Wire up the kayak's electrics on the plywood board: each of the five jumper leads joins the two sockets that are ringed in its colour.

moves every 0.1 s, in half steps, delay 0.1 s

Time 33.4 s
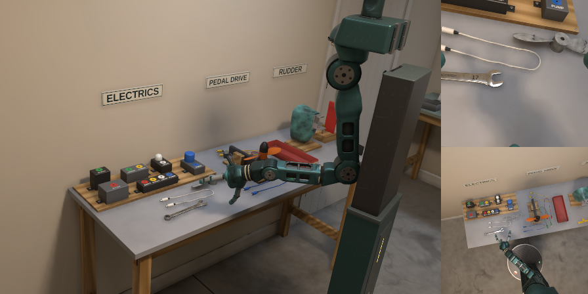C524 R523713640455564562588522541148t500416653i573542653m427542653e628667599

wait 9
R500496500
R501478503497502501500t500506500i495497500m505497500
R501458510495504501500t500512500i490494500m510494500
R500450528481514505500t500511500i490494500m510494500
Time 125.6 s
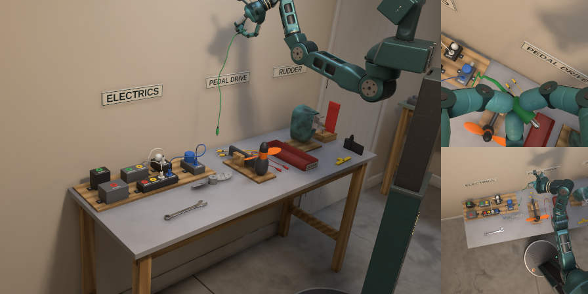C524 R527585741454582534570510570009t500490636i512507637m488507637e596593707

Ri487496491m514496490 B539503584
R499500497i487496491m514496490 B539503583
R500498496i487496491m514496490 B538503581
Ri486496491m514496490 B537503578
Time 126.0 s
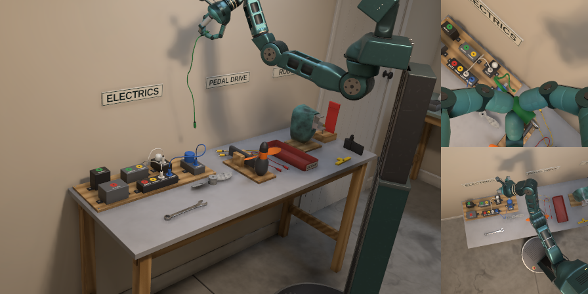C524 R489585708447582521551510586009t500490636i512507637m488507637e565593693

Ri486496491m514496490 B535503575
Ri486496491m514496490 B533503570
Ri487496491m514496490 B532503566
R503498502t500503498i487496491m514496490 B530502561
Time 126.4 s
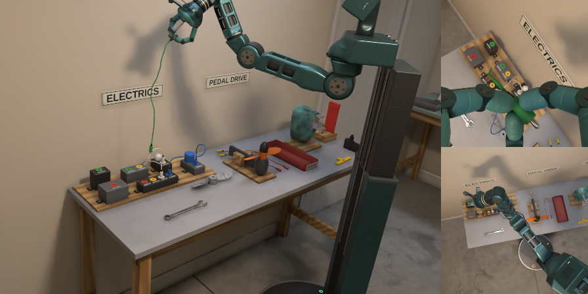C524 R463585671444582509530510595009t500490636i512507637m488507637e540593673

Ri486496491m514496490 B527502555
Ri486496491m514497490 B523502550
Ri487496491m514497490 B520502543
Ri487496491m514497490 B517502535
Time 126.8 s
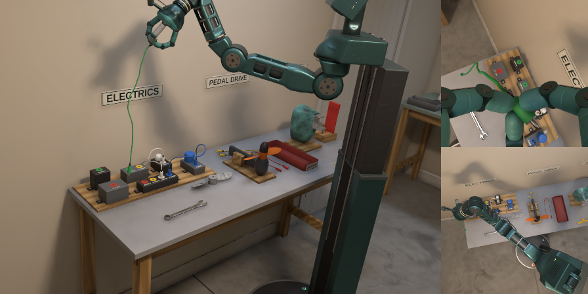C524 R449585642443582500514510599009t500490636i512507637m488507637e525593655

Ri486496491m514497490 B514501528
R502498504i486496491m514497490 B510501522
Ri487496491m514497490 B506501515
R503498507i487496491m514497490
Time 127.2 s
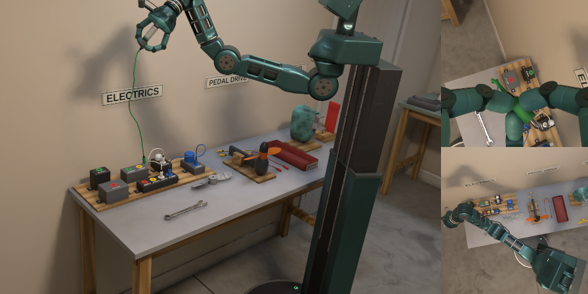C524 R445585627443582496506510599009t500490636i512507637m488507637e518593645

Ri486496491m514497490
R503498502i486496491m514497490
Ri487496491m514497490
Ri487496491m514497490
